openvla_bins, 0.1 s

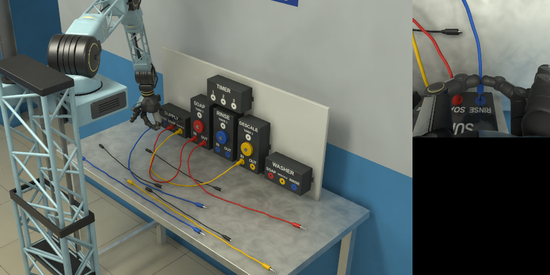R -257 -48 2810, 6 85 52, -68 -35 65, 1, tips 0 -14 159, 30 120 161, 0 10 161, -30 115 165. Camera 1382, 0 -88 -48

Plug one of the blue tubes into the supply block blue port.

130 129 131 128 128 128 0 128 128 128 128 128 128 128 128 128 128 128 128
